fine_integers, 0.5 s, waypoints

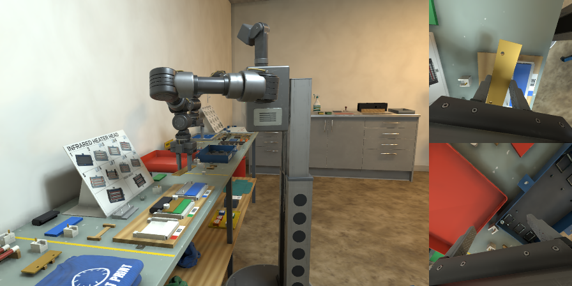R 413 -441 148, 0 0 -100, -75 -66 0, 110. L 408 133 109, 0 0 -100, -93 37 0, 39. Base. Camera 233 1421 461, 3 -98 -18, -100 -3 -2
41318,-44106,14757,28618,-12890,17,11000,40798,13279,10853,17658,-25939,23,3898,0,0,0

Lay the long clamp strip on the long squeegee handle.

41257,-44234,14754,28625,-12898,35,11000,40752,13220,10901,17662,-25948,13,3006,-5,0,1573
